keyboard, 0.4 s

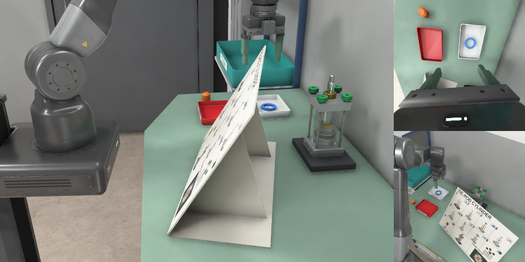R 180 348 1190, 0 100 0, 96 0 27, 90. Base. Camera 531, -1 44 90, 100 2 0

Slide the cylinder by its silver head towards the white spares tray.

> d51 r32 s95 e5
